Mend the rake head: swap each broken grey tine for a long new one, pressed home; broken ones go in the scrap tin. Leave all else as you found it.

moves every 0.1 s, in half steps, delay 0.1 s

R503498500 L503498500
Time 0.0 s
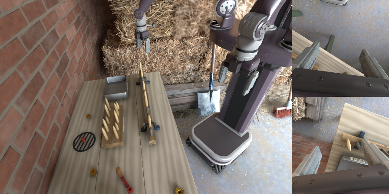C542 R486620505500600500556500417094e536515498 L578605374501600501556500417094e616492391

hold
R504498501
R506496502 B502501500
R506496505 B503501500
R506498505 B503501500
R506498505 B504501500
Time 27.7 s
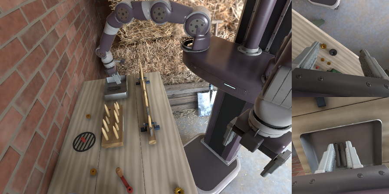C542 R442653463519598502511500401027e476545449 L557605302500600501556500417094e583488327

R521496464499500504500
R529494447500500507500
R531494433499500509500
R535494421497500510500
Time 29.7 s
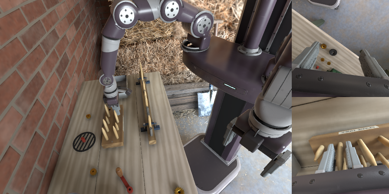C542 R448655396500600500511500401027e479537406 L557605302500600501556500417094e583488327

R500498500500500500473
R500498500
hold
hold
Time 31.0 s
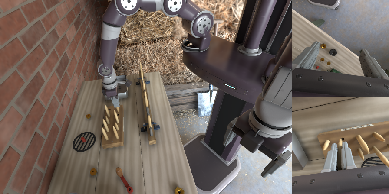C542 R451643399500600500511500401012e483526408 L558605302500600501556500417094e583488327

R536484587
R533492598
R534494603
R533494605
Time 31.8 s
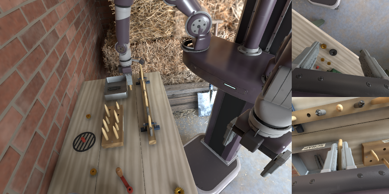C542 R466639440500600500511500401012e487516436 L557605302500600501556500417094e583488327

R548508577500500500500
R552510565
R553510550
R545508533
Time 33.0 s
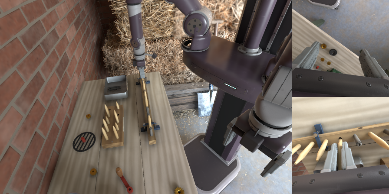C542 R483644460501600500511500401012e492518455 L557605302500600501556500417094e583488327

R502516501
hold
R503500500
hold
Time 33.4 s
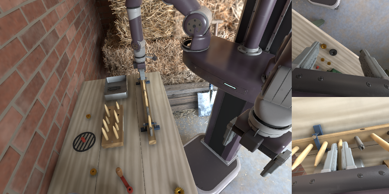C542 R483647460500600500511500401012e491521456 L557605302500600501556500417094e583488327

hold
R503512500
R503524500
R501524498
R501520498
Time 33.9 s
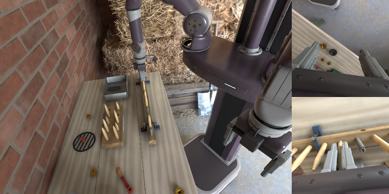C542 R483650460500600500511500401012e490524457 L558605302500600501556500417094e583488327

R503516500
R503512500
R503512500
hold
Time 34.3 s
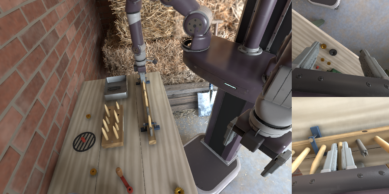C542 R483653460500600500511500401012e488527457 L558605302500600501556500417094e583488327

hold
R503504500
R503498500
R503496500
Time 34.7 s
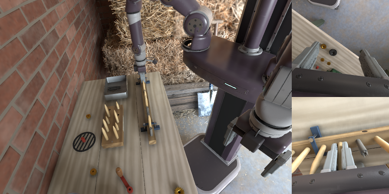C542 R483653460500600500511500401012e489527457 L558605302500600501556500417094e583488327

hold
hold
R503496500500500500515
hold
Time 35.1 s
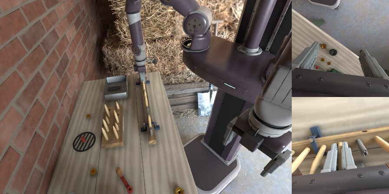C542 R483653460500600500511500401012e489527457 L557605302500600501556500417094e583488327

hold
R503498500
R512496501
R528492505
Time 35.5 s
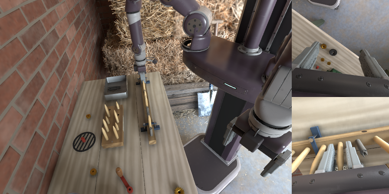C542 R483652460501600500511500401027e489526457 L557605302500600501556500417094e583488327

R543488499
R549486483
R537490465e495492486 Le502500501
R517496453
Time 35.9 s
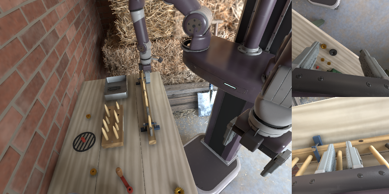C542 R492650458500600500511500401027e491524458 L558605302500600501556500417094e583488327

R491504454
R470512463
R462514477
R469510492
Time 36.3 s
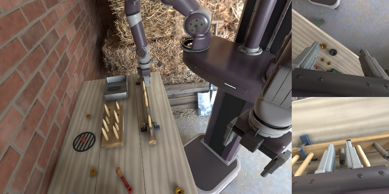C542 R488652448501600500511500401027e487525450 L557605302500600501556500417094e583488327

R482504502
R493500503
hold
hold
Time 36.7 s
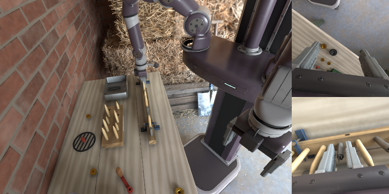C542 R484653448501600500511500401027e485527448 L557605302500600501556500417094e583488327

R503498500500500503473
hold
R502498501500500500500
hold
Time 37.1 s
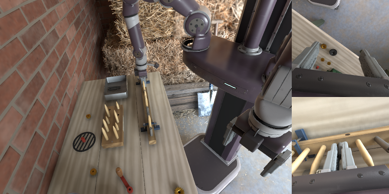C542 R484653448500600500511500401012e485527448 L557605302500600501556500417094e583488327

hold
hold
R503488500
R503474500
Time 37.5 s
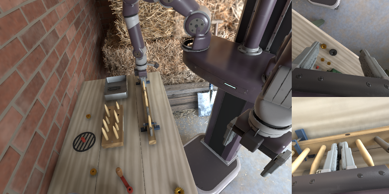C542 R484653449500600500511500401012e485527448 L557605302500600501556500417094e583488327

R503452500
R498448499
R483452500
R462464502
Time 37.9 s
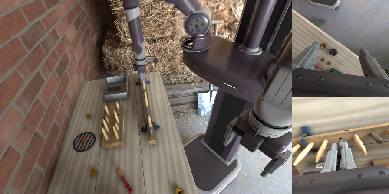C542 R483644448500600500511500401012e488519447 L558605302500600501556500417094e583488327

R435478508
R417490516
R405500523502500494500
R401504527501500488500
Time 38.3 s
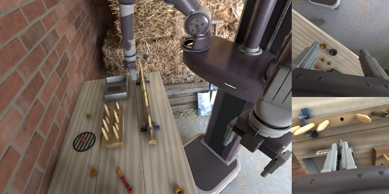C542 R468640451501600500511500401012e488516446 L558605302500600501556500417094e583488327

R406506531502500484500
R416508528504500481500
R434508524504500484500
R454504516503500490500
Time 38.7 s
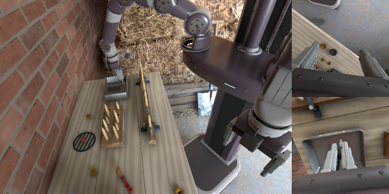C542 R449641457514599501511499401012e480528446 L557605302500600501556500417094e583488327

R477500508
R496498502501500498500
hold
hold
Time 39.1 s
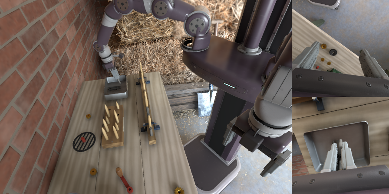C542 R443642460519598502511500401012e477535447 L557605302500600501556500417094e583488327

R503524500
R503546500
R503548500
R503538500500500503515
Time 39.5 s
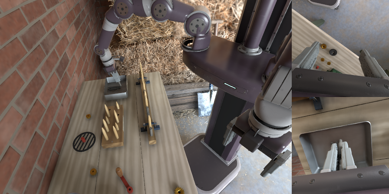C542 R443647459520598502511500401012e476540447 L557605302500600501556500417094e583488327

R503520500
hold
R503498500
hold
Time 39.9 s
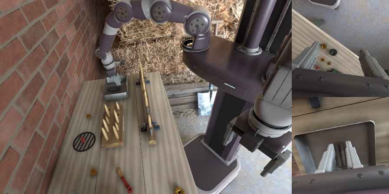C542 R443653459519598502511500401027e475544447 L557605302500600501556500417094e583488327

hold
hold
R504490481
R506482460499500504500
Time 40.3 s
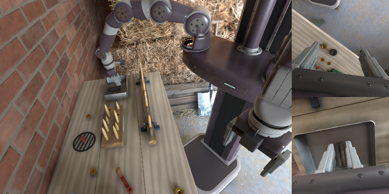C542 R443653459519598502511500401027e475544447 L557605302500600501556500417094e583488327

R511476441500500507500
R512472422499500509500
R512468408497500510500
R513466401497500510500
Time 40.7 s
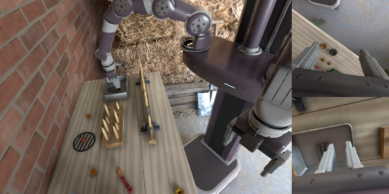C542 R444648447514599502511500401027e476536439 L557605302500600501556500417094e583488327

R512470395497500510500
R508472393497500510500
R506478393497500510500
R503486394497500510500
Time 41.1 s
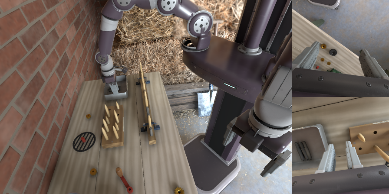C542 R445642421504600501511501401027e479526425 L557605302500600501556500417094e583488327

R500498401498500506500
R494510412498500503500
R486526431
R478538452
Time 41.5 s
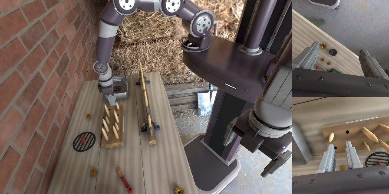C542 R445642402500600501511501401027e481527411 L558605302500600501556500417094e583488327

R473546473
R471548486
R475538497
R483524503
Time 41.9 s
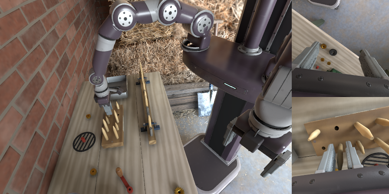C542 R438653394501600500511500401027e478539406 L557605302500600501556500417094e583488327

R493512503
hold
hold
R502498501500500500473
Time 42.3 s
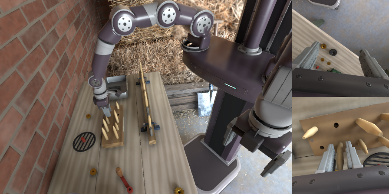C542 R436655395500600500511500401027e477543406 L558605302500600501556500417094e583488327

hold
hold
hold
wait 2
R500482500
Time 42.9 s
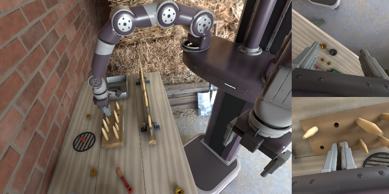C542 R436655395500600500511500401012e476543407 L557605302500600501556500417094e583488327

R500466500
R503456500
R509450501
R529452508
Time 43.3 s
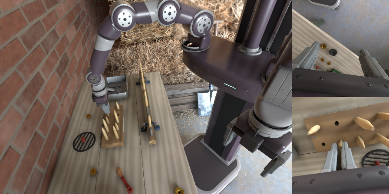C542 R436649395500600500511500401012e478538407 L557605302500600501556500417094e583488327

R550458519
R573466535
R587476553
R582486571
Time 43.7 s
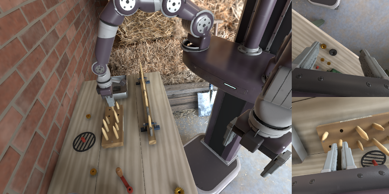C542 R446640399500600500511500401012e482525409 L557605302500600501556500417094e583488327

R568494586
R556500597
R548504601
R544506603
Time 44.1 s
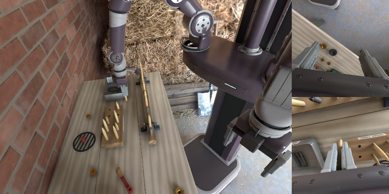C542 R462639416500600499511499401012e486517420 L558605302500600501556501417094e583488327

R542506602
R545508594
R548510584
R549508565
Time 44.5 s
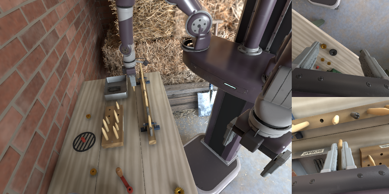C542 R472640438500600500511500401012e488516436 L557605302500600501556500417094e583488327

R550508543500500500500
R545506523
R533502509e498502516 Le502500501
R519500501e497500508
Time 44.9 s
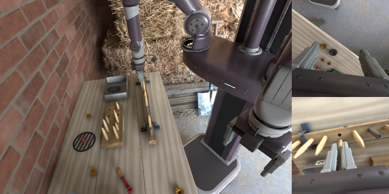C542 R481643448500600500511500401012e490517446 L557605302500600501556500417094e583488327

Re497502500
hold
hold
R502508501 Le507508507
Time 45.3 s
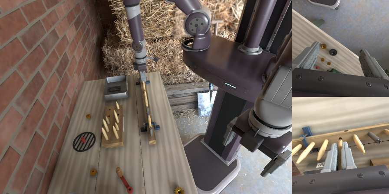C542 R484643448500600500511500401012e490517447 L557605302500600501556500417094e583488327

R502518501
R502518501
R500514500
R503508500
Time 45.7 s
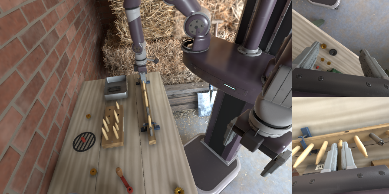C542 R484646449500600500511500401012e489520447 L557605302500600501556500417094e584489328

R503502500
hold
hold
R502510501
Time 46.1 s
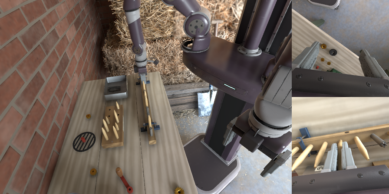C542 R484648449500600500511500401012e488521448 L557605302500600501556500417094e584489328

R502524501
R501526498
R501520498
R503514500
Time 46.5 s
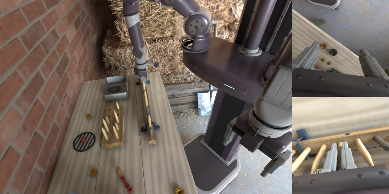C542 R484652448500600500511500401012e486525448 L557605302500600501556500417094e584489328

R503512500
R503512500
hold
hold
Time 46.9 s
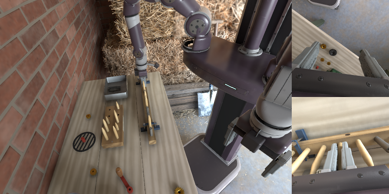C542 R484653449499600500511500401012e486527448 L558605302500600501556501417094e584489328

R503504500
R503498500
R503496500
hold
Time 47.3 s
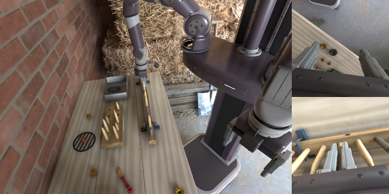C542 R484653449500600500511500401012e486527448 L557605302500600501556500417094e584489328

hold
R503496500500500500515
hold
hold
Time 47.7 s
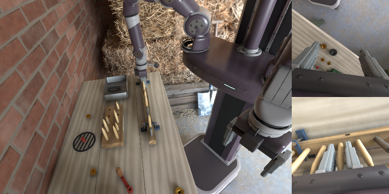C542 R484653448500600500511500401025e486526448 L557605302500600501556500417094e584489328

hold
R510496503
R528490505
R544486497
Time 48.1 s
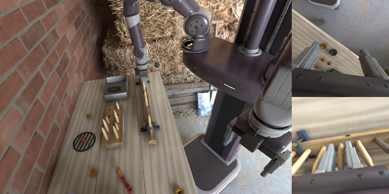C542 R486652449500600500511500401027e486526448 L557605302500600501556500417094e584489328

R554488480
R549494456
R536500433
R519506422
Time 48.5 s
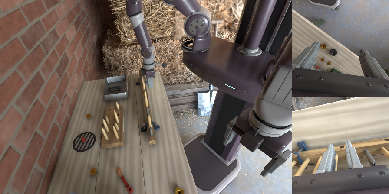C542 R496651442500600500511500401027e488525446 L558605302500600501556500417094e584489328

R498508424
R479508440
R464508461
R457506481
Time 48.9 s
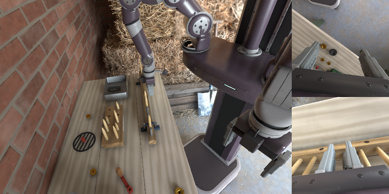C542 R493653427500600501511501401027e484527428 L557605301500600501556500417094e584489328

R465502494
R477500501
hold
hold
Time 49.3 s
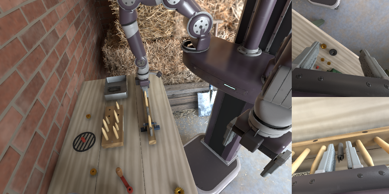C542 R487653426500600500511500401027e483527426 L557605302500600501556500417094e584489328

hold
R502498501500500500473
hold
hold
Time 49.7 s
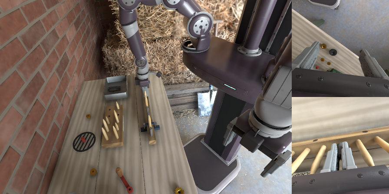C542 R486653426500600500511500401012e483527426 L557605302500600501556500417094e584489328

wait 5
R502500501
hold
hold
R502488501
R502474501
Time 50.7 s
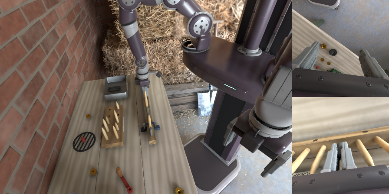C542 R486653426500600500511500401012e483527426 L558605302500600501556500417094e584489328

R500450503
R496432502
R478424506
R458426514
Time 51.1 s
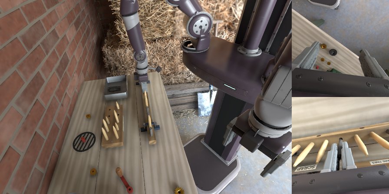C542 R486643426500600500511500401012e488517427 L557605302500600501556500417094e584489328

R437436526
R421452537
R413474548501500498500
R410492556502500497500
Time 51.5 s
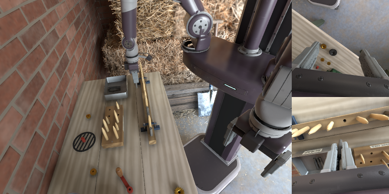C542 R473630432500600500511500401012e494506431 L558605302500600501556501417094e584489328

R415512560503500492500
R420530563502500487500
R429544560503500485500
R439550557504500484500
